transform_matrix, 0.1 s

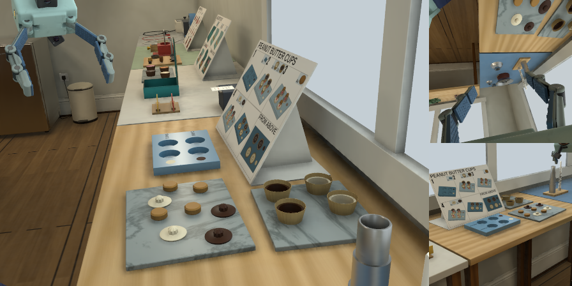R 268 -139 302, 1 -76 -66, 100 2 0, 114. Camera 149 -833 436, 44 82 -36, 87 -49 -5
matrix: -0.012 1.000 0.013 0.268 0.655 0.017 -0.755 -0.139 -0.755 0.000 -0.655 0.302; gripper: 0.114

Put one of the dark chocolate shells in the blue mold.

matrix: 0.077 0.997 -0.012 0.292 0.711 -0.063 -0.701 -0.144 -0.699 0.045 -0.713 0.291; gripper: 0.074
